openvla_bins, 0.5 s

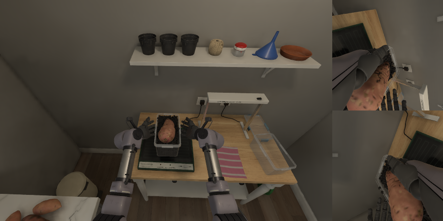R 54 66 792, -93 -30 21, 19 9 98, 31, tips 56 104 74, 30 143 97, 5 156 98, -20 145 97, -44 122 85. L -32 63 793, 92 -31 25, 23 -10 -97, 30, tips 55 -104 75, 30 -143 97, 5 -154 101, -20 -145 97, -44 -122 85. Base. Head 0 46. Camera 1793, 0 -69 -72

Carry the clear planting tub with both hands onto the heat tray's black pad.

128 128 128 128 128 128 42 128 128 128 128 128 128 128 128 128 128 128 128 128 129 128 128 128 128 128 128 128 40 128 128 128 128 128 128 128 128 128 128 127 128 128 128 127 163 145 121 128 128
